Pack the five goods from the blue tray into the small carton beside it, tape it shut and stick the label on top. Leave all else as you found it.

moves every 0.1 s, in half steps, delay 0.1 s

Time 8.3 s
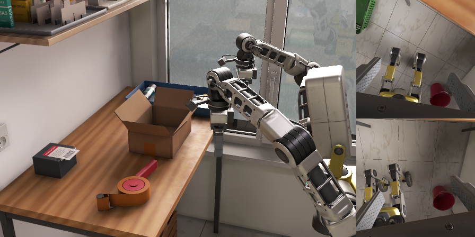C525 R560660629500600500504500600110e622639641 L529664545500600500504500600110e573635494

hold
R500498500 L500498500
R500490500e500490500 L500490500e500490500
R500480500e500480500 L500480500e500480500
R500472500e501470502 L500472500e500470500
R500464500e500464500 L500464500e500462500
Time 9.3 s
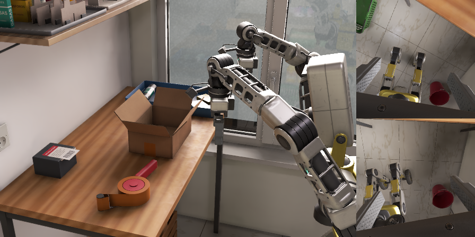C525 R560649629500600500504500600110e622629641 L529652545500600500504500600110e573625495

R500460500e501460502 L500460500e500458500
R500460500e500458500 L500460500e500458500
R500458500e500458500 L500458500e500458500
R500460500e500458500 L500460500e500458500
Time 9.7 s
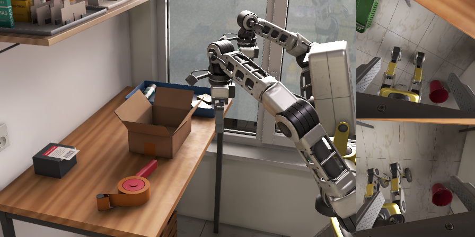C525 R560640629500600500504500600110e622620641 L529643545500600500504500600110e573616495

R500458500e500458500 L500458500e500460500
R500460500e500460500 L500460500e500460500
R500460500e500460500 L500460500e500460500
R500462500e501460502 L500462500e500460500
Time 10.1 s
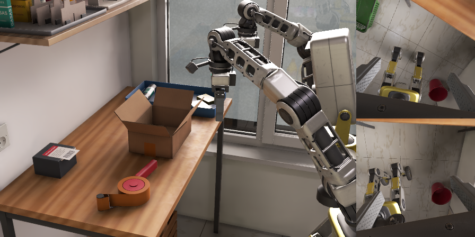C525 R560630629500600500504500600110e622611640 L529634545500600500504500600110e573607495

R500460500e500458500 L501458502e500460500
R500460500e500460500 L500460500e500458500
R500458500e500458500 L500460500e500460500
R500460500e501460502 L500460500e499460498
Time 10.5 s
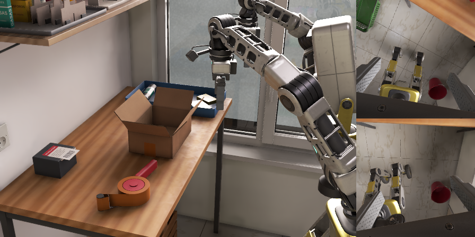C525 R560622629500600500504500600110e622602640 L529625545500600500504500600110e573599495

R500460500e500458500 L500460500e500458500
R500460500e500460500 L500460500e500458500
R500460500e500460500 L500460500e500458500
R500460500e500460500 L500458500e500458500
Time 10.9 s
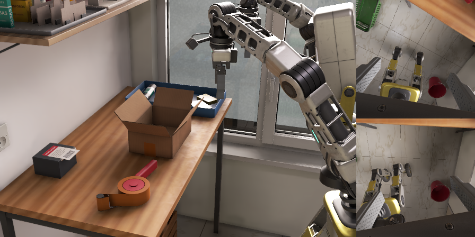C525 R560613629500600500504500600110e622593640 L529617545500600500504500600110e573590495

R500460500e500458500 L500460500e500458500
R500458500e500458500 L500460500e500458500
R500458500e500458500 L500460500e500458500
R500462500e501460502 L500460500e499458498
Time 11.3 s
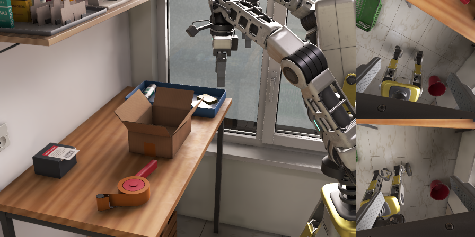C525 R560604629500600500504500600110e622584641 L529608545500600500504500600110e573581495

R500468500e501462504 L500466500e500458494
R500476500e502468506 L500474500e500462494
R500484500e501480504 L500484500e500476496
hold
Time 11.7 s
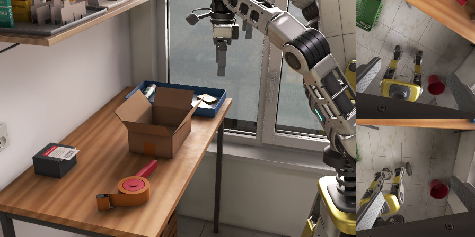C525 R560597629500600500504500600110e622576641 L529601545500600500504500600110e573572494

hold
hold
hold
L502516482504500500493e492498458
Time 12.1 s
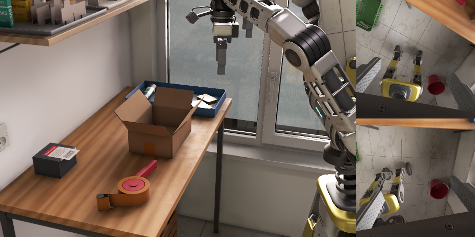C525 R560597629500600500504500600110e622576641 L529600545500600500504500600110e573571494

L505534464511500500480e485500411
L509552439517500500500e488506376
L512566427521500498487e487524357
L515572421523500498500
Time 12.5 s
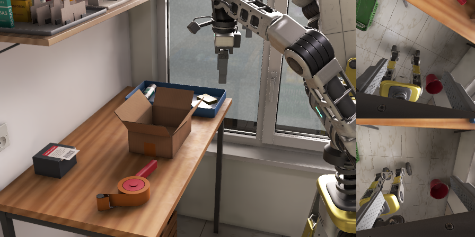C525 R560597629500600500504500600110e622576641 L530607538500600507504493600090e571572478

L513572422523500498487
L515572421523500500500
L515572421523500500487
L514572420523500498500e532566389
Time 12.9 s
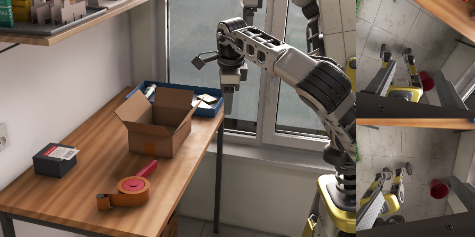C525 R560597629500600500504500600110e622576641 L533622521500597524504476597064e572581448

L514572420523500498486e540572399
L514572420523502498500e545582405
L512572420523502498487e551588416
L512570420523500498500
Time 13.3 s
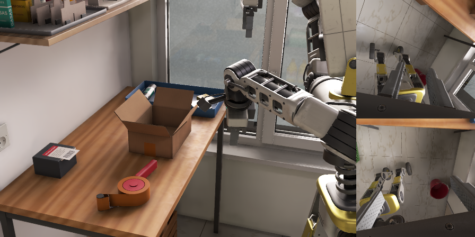C525 R560597629500600500504500600110e622576641 L536638504502591541504459591037e580597426

L513570422523500500487
L514570420522500500500
L513568422521500498496
L510556436516500498500
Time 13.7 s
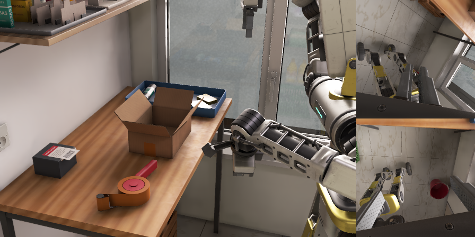C525 R560596629500600500504500600110e622576641 L538653487502583556504444583011e593617411

L508540454513500499500
L503522475506500500500
L501508491
hold
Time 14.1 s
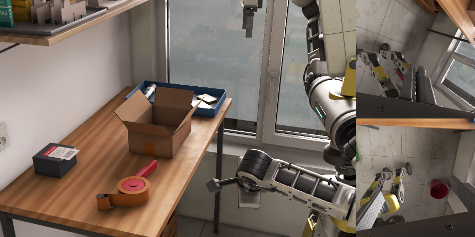C525 R560596629500600500504500600110e622576641 L540662477503576564503436576004e602628408

hold
hold
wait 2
R501500504499502503500
R504500509498506505500
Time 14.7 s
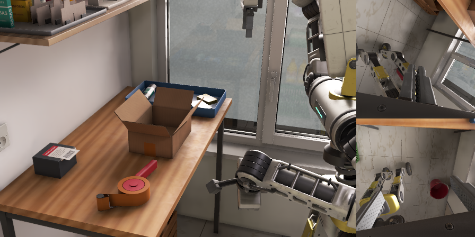C525 R560596629500600500504500600110e622576641 L540662476503577564503436577004e602627408

R508500514496510506500
R509500518495512508500
R510500520495516508500
R509502524494518511500
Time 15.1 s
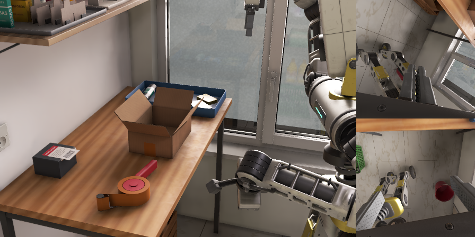C525 R561597633494600497512503599110e625578644 L540662476503577564503436577004e602627408

R510504526491520514500
R511506528489522515500
R512508530487524516500
R509510529485526517500
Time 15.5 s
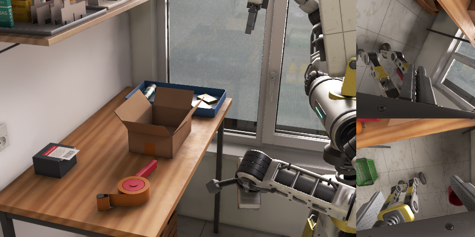C525 R563598638484598492526512596110e631584648 L540662476503577564503436577004e602627408

R506514528482526515500
R504514526481526516500e517560534
R500516522477524518500
R494516517475524518500
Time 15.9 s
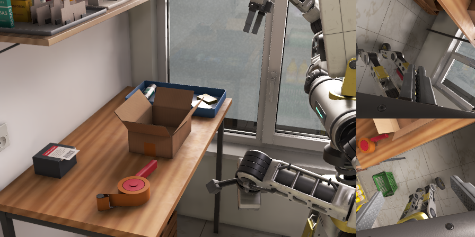C525 R565600644469593483541530586110e636595655 L540662476503577564503436577004e602627408

R487516511475524518500
R480514503474522516500e490572530
R474510495472520517500e477572528
R469504486472518515500e466566524
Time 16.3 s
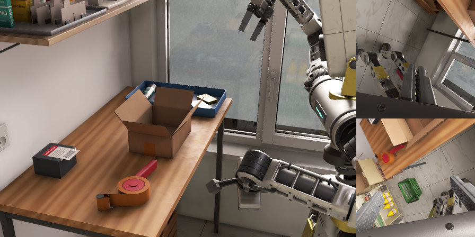C525 R561604646453584472549551570110e636610662 L540662476503577564503436577004e602627408

R463500476472514515500e460564520
R457498467471510513500e453556516
R452506459472506506500e441546514
R449522451477500496500e436538506
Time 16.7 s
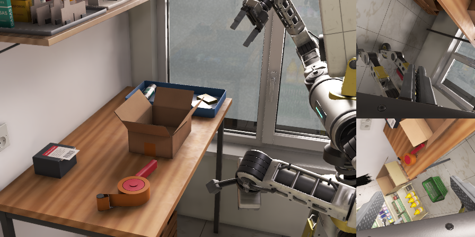C525 R553604640442571460549570552110e627623666 L540662476503577564503436577004e602627408

R447540447484492487500e438528500
R451550446490490480500e444514498 Le501496502
R457550444494488479500e447506497 Le500500500
R462548440498488479500
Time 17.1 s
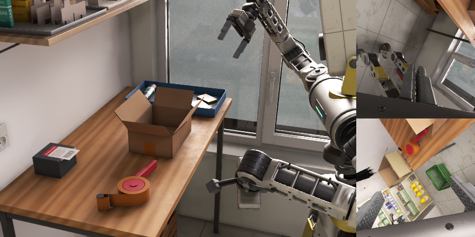C525 R542612629452572450554569547110e614629667 L540662477503577564503436577004e602627408

R465548436503488480500
R468546435505490479500
R475544437507490480500
R481540439510490481500
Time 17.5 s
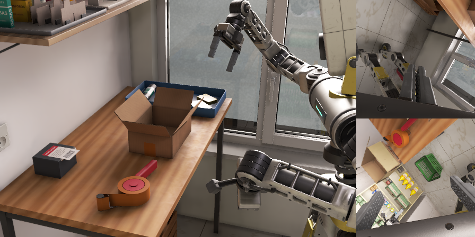C525 R535622615468579448560559553110e599632664 L540662476503577564503436577004e602627408

R484540442512492482500e499432496
R488538447515494483500e511416500
R492542452519496482500e504420494 Le501496502
R493546453521496481500e483434485
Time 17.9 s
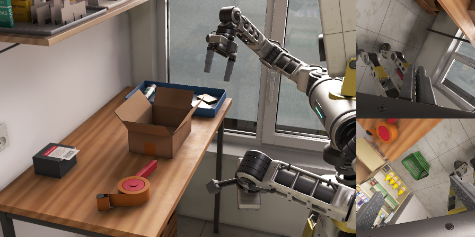C525 R532630604480587454563547562110e591627661 L540662477503577564503436577004e602628408

R494544462521498483500e476452482
R498538473520500486500e476466482
R502532482520500490500e480468482
R501528487521502492500e485466482
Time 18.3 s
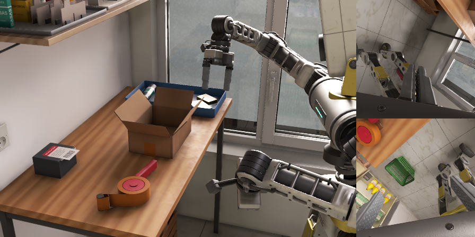C525 R531638596492595468567529569110e587616658 L540662476503577564503436577004e602627408

R502526493521504492500e488462481
R501522497521504492500e491464482
R503520501519504493500e492468484
R501518504518504495500e494470485
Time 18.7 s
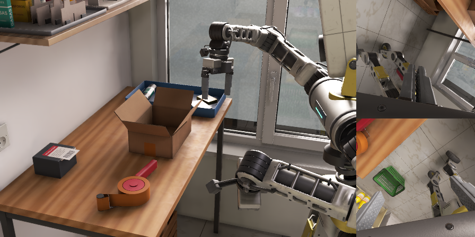C525 R532644595497599483569514571110e584609654 L540662476503577564503436577004e602627408

R501516508516504496500e498474488
R501512508514504497500e500478489
R503510507512504498500e498482490
R502508506510504498500e501482491
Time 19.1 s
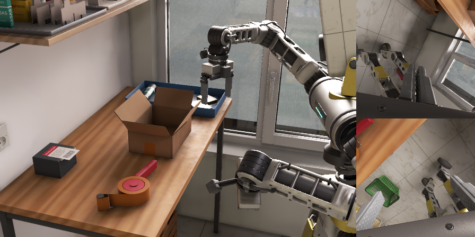C525 R532647597499600494572504569110e583603651 L540662476503577564503436577004e602627408

R500506506508504499500e502486493
R502504506
R501502504502500499500
R501500502502500499500
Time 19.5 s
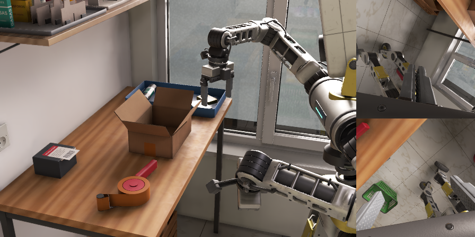C525 R532648598500600499573501568110e583600649 L540662476503577564503436577004e602627408

hold
hold
B500500499
B500500494
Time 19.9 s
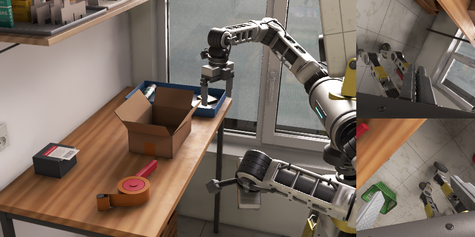C525 R532648598500600500573500568110e583600649 L540662476503577564503436577004e602627408

B500500485
B500500475
R501500502 B500500466
L499500503 B500500458
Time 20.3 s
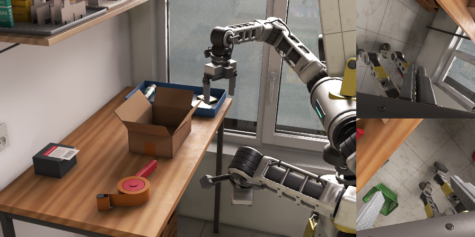C525 R536648603500600500577500564110e587600651 L537662481506577564507436576004e597627409

R501500502 B500500449
B500500442
B500500435
R501500502 B500500430
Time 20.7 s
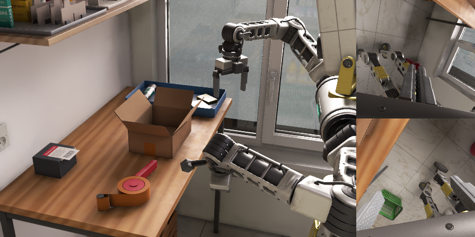C525 R548648617500600500586500551110e605600656 L529662497516577562519436574004e579627415

B500500425
B500500422
B500500419
B500500418
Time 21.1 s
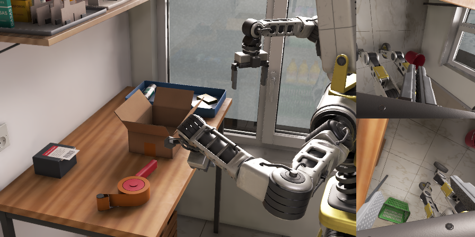C525 R568648633500600500595500530110e632600659 L523662520530577557535436568004e553627429

R500500500500502500500 B500500417
B500500418
B500500420
B500500424
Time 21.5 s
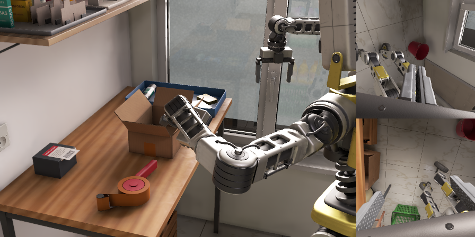C525 R594648646500600500600500505110e662600654 L522662547543577548551436557004e530627451

B500500428
B500500433
B500500439
B500500446
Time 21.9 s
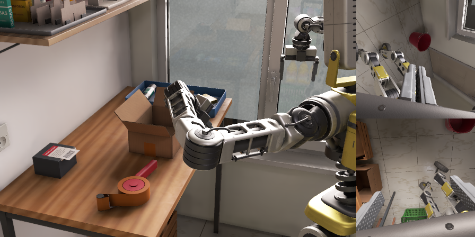C525 R617648651500600500599500484110e686600645 L527662569552577538562436545004e514627475

B500500454
R498500500 B500500462
B500500471
R498500500500498500500 B500500481
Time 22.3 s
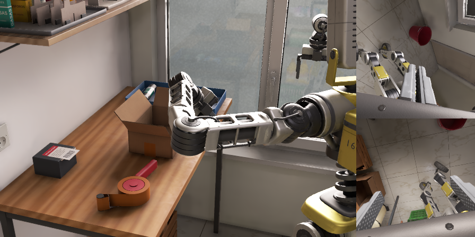C525 R632648651500600500596500472110e701600635 L532662582556577531567436537004e506627492

L498500498 B500500491
R498500500 B503500497
B512500500
B523500501
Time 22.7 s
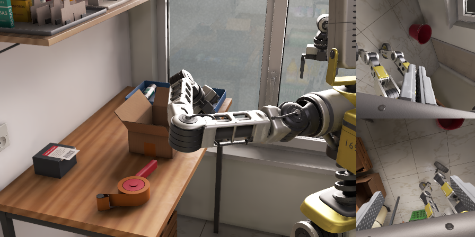C525 R635648652500600500595500470110e704600633 L533662585557577530568436535004e504627497

B535500501
B545500500
B554500500
B560500500
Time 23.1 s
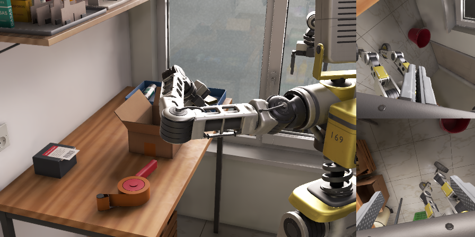C525 R627648666500600500595500470110e698600645 L525662599557577530568436535004e498627508

B564500500
B566500500
B567500501
B565500501
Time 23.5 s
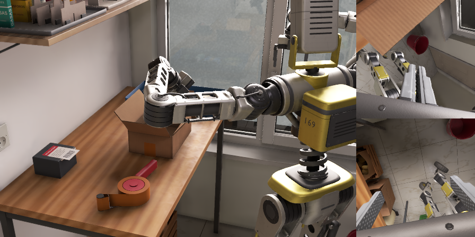C525 R614648691500600500595500470110e685600669 L513662624557577530568436535004e486627532

B560500501
B553500500
B545500500
B536500500
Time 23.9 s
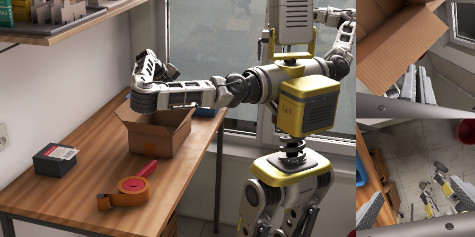C525 R602648713500600500595500470110e673600693 L501662646557577530568436536004e474627555

B525500500
B513500500
B504500503
B502500511
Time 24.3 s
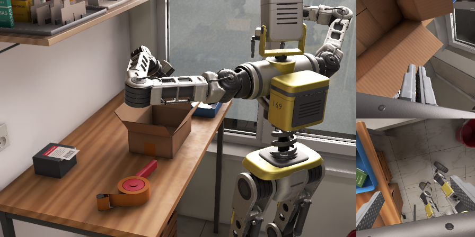C525 R598648721500600500595500470110e668600703 L496662654557577529568436536004e468627566

B506500522
B511500534
R495502503 L498502502 B515501545
L498500498 B518501555
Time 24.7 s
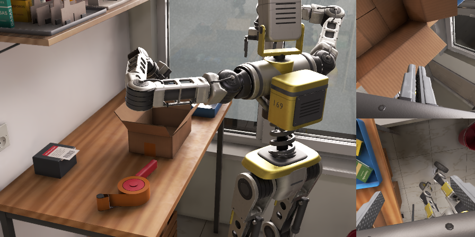C525 R588648724500600500597500478110e661600709 L492662649554577534565436541004e470627560

B521501563
R498500499 B523501570
B524502575
B524502578
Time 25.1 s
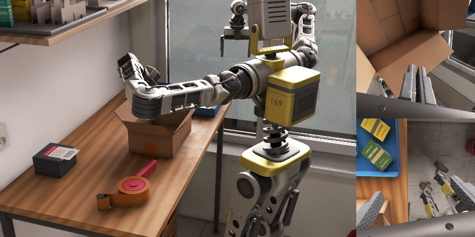C525 R560648728500600500600500497110e636600727 L480662636547577544556436552004e476628545

B525502579
B525502578
B524502576
B522501571
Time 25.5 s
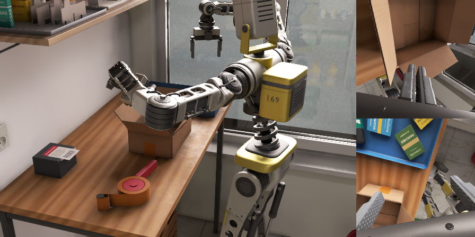C525 R526648726500600500598500520110e600600742 L470662617535577554542436564004e487628528

B520501565
B518501557
B515501549
B512500538
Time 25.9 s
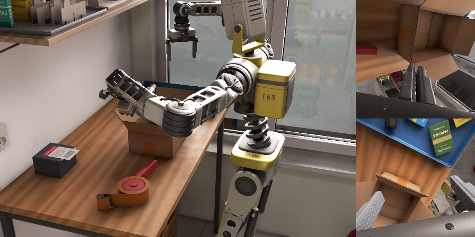C525 R500648718500600500592500538110e569600748 L466662601525577559530436571004e499628517

R503500500 B508500527
L501500502 B505500515
R504500502 L500500503
hold
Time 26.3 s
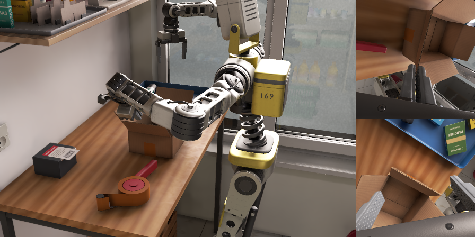C525 R491648714500600500590500545110e554600749 L465662595521577561525436573004e506628512

hold
hold
L500500500
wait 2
E503507
E512530
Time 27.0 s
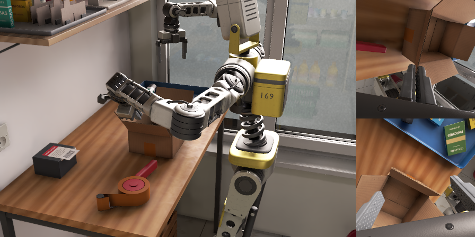C525 R492648714500600500590500544110e555600749 L465662596521577561525436573004e505627512

E525562
E537591
E543604
E540596
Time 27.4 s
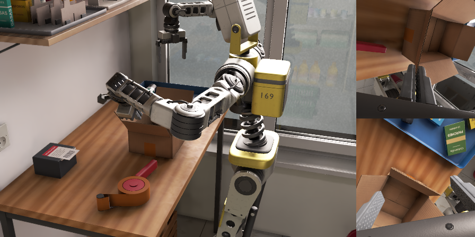C525 R492648714500600500590500544110e555600749 L465662596521577561525436573004e505627512

E528567
hold
hold
hold
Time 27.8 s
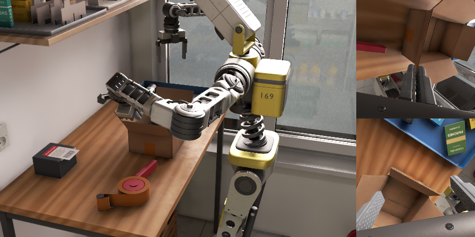C525 R492648714500600500590500544110e555600749 L465662596521577561525436573004e505627512

hold
hold
hold
R491510519501504502497
R481522541501510502490
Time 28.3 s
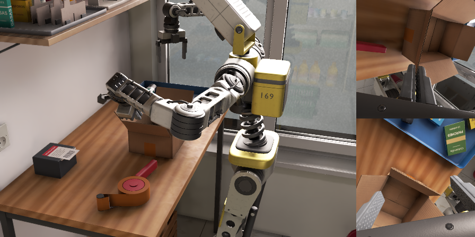C525 R492648714500600500590500544110e555600749 L465662596521577561525436573004e505627512

R470536564501516502500
R462544581502522504493
R459548589502524505500
R459548589502522505493
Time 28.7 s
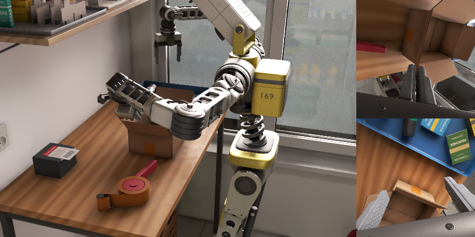C525 R486655727498600501594502534093e555605751 L465662596521577561525436573004e505627512

R459548589502522505500e486516502
R457548590502524505494
R457546590504524505500
R457546590502522505494
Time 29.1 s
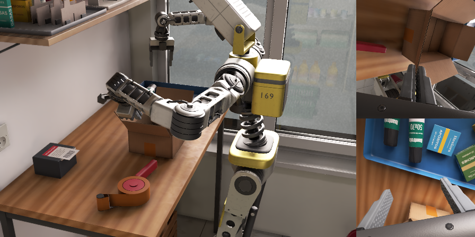C525 R477665746495600502598504517080e552609752 L465662596521577561525436573004e505627512

R457548590502522505500
R459550589502524505496
R458552587504524505500
R460558582504524505494
